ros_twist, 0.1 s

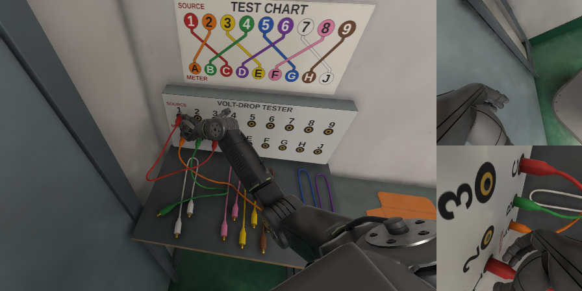R 693 -169 1088, 89 43 13, 9 11 -99, 30, tips 12 19 104, 20 60 105, 5 61 106, -8 34 54, -19 34 49. L 124 223 792, -34 6 -94, -94 4 34, 81, tips 13 10 103, 18 -89 104, 3 -90 105, -11 -90 102, -24 -88 86. Base. Head -26 47. Camera 124 -34 1573, 61 -30 -73, -43 -90 0

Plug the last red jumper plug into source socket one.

right_twist: {linear: {x: -0.047, y: -0.032, z: 0.186}, angular: {x: -0.49, y: -0.28, z: 0.43}}
right_gripper: {position: 0.029}
right_thumb: {thumb_x: 0.000, thumb_y: 0.000, thumb_z: 0.000}
right_index: {index_x: 0.000, index_y: 0.000, index_z: 0.000}
right_middle: {middle_x: 0.000, middle_y: 0.000, middle_z: 0.000}
right_ring: {ring_x: 0.000, ring_y: 0.000, ring_z: 0.015}
right_little: {little_x: 0.002, little_y: -0.001, little_z: 0.012}
left_twist: {linear: {x: 0.000, y: 0.000, z: 0.000}, angular: {x: 0.00, y: 0.00, z: 0.00}}
left_gripper: {position: 0.081}
left_thumb: {thumb_x: 0.000, thumb_y: 0.000, thumb_z: 0.000}
left_index: {index_x: 0.000, index_y: 0.000, index_z: 0.000}
left_middle: {middle_x: 0.000, middle_y: 0.000, middle_z: 0.000}
left_ring: {ring_x: 0.000, ring_y: 0.000, ring_z: 0.000}
left_little: {little_x: 0.000, little_y: 0.000, little_z: 0.000}
cmd_vel: {linear: {x: 0.000, y: 0.000}, angular: {z: 0.00}}
head: {pan: 0.00, tilt: 0.00}
